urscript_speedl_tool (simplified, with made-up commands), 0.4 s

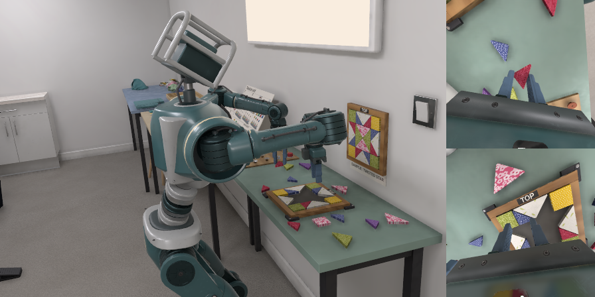R 296 557 1389, 6 100 2, 9 2 -100, 38. L 191 558 1594, 0 100 0, -92 0 38, 28. Base. Camera 628, -2 29 96, 100 8 0

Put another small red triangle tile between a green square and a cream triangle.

right: speedl(in_tool([0.026, 0.256, 0.010, -0.05, -0.07, 1.40]), a=5)
right: rq_move(167)
left: speedl(in_tool([0.189, -0.174, 0.008, 0.00, 0.01, 0.15]), a=5)
left: rq_move(210)
set_base([0.000, 0.000, 0.000])
